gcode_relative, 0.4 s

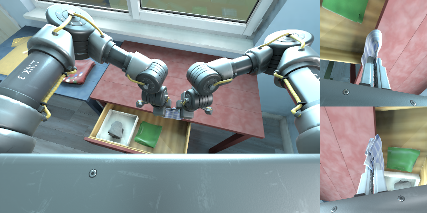R 413 -100 934, 27 15 -95, -96 10 -26, 4. L 422 -20 934, 24 -19 -95, 96 -11 26, 4. Base. Head 0 61. Camera 115 0 1515, 48 0 -88, 0 -100 0

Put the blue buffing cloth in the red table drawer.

T1 G91 G1 X-16.3 Y-8.1 Z-75.8 A-0.1 B0.3 C-6.3 S0.0
T2 G91 G1 X-7.1 Y-7.6 Z-75.7 A-0.3 B0.6 C-6.6 S0.0
